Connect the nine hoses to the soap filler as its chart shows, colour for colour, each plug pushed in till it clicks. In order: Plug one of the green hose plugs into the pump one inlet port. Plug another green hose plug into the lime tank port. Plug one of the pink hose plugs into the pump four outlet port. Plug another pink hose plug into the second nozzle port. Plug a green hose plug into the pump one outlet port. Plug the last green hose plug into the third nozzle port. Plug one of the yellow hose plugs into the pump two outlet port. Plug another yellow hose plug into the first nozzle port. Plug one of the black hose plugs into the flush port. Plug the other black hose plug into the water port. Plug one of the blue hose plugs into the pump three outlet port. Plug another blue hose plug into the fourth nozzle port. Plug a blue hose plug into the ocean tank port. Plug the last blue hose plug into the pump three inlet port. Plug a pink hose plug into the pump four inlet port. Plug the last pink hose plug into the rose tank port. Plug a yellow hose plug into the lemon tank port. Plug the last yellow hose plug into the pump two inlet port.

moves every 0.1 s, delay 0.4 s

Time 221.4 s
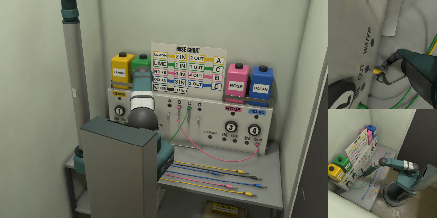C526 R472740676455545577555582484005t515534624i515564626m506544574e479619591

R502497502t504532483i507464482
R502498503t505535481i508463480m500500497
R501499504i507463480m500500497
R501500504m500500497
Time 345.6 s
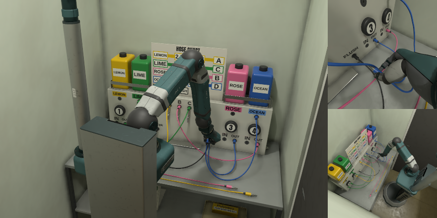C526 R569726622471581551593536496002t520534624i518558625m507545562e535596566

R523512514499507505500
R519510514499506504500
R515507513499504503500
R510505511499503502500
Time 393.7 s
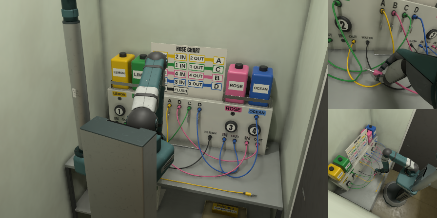C526 R495727617462585536572502569005t515530625i517556626m507545562e498595583

R547466501497516506500t502523492i504478491
R547466500497515506500t502520493i504480492
R547467500497515506500t502523492i504478490
R547466500496514506500t503525491i505476489
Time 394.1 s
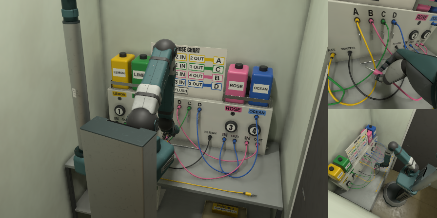C526 R513713620464584540584511552005t516531625i516556626m507545562e506579571

R546466500496513506500t503528489i505473487
R546466501495512505500
R547468503495511505500t503525491i505476489
R551473505494510505500t503522492i504479491
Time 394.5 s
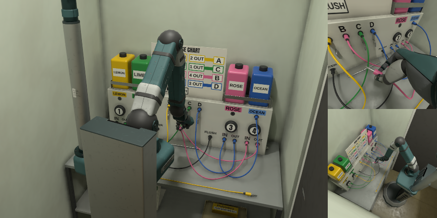C526 R531699620466583544592521533004t515531625i516556626m507545562e510568558

R554480506494511506500t502520493i503481492
R555491507494512507500t502517495i503484494
R555501507495512507500t502519494i503482493
R553508506496512507500t502522493i504479491
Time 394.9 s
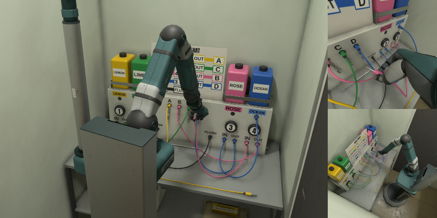C526 R550686622466584543594530516004t516531625i516556626m507545562e512563550

R550512506497512506500t503524491i505476489
R544514506497511506500t503526490i505474488
R539514506498510505500t503527489i505473487
R535513507499508504500
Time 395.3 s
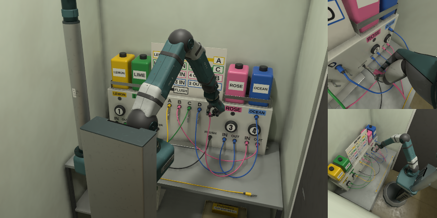C526 R572685626465583543592540497004t516531625i516556626m507545562e522570553

R530512507499507503500
R525510508499507503500
R520509508499506503500
R515506509500504502500
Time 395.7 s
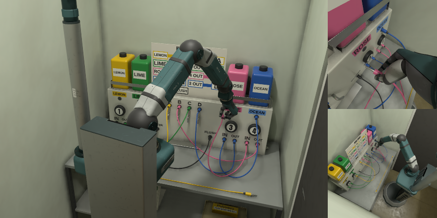C526 R588690630465582544587547483004t516532624i517556626m507545562e532581557

R510504509500503501500
R505502505t503524492i504476489
Rt502521493i503478491
R500500500t501513496i502485494
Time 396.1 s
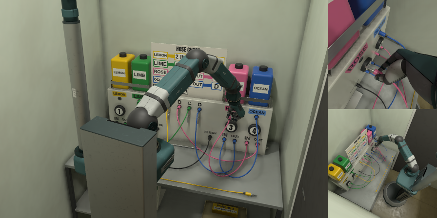C526 R596694633465581546583550475004t516532624i517556626m507545562e537591560

Ri502486495
Rt502513496
hold
hold
